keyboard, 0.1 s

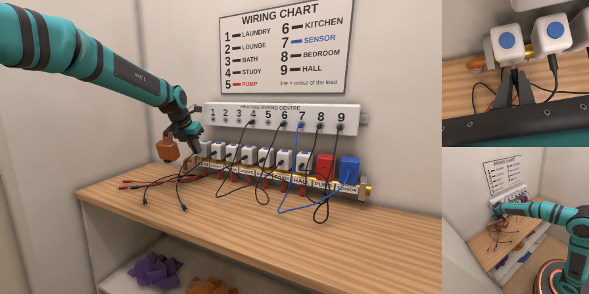R -99 237 895, 29 88 38, 86 -7 -51, 12. Camera 366, -1 25 97, 100 2 0

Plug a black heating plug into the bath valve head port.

> d1 w2 x11
